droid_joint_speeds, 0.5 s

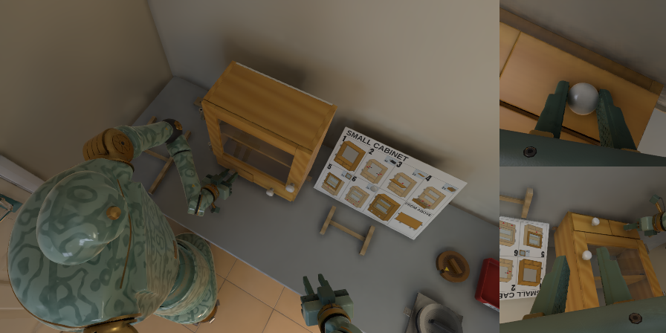R joints 66 34 -28 85 138 -128 0, 534 -190 329, 2 66 -75, -100 5 2, 30. L joints 35 40 -87 118 44 -158 -163, 381 273 56, 66 62 -42, -74 64 -21, 30. Torso joints 357. Base. Camera 363 -218 1181, 8 41 -91, 98 -20 -1

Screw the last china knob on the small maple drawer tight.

[0.00, 0.00, 0.00, 0.00, 0.00, 0.00, 0.00, 0.73, -0.34, -0.04, 0.40, 0.01, -0.58, 0.36, 1.18, 0.63, 0.000, 0.000, 0.000, 0.000]
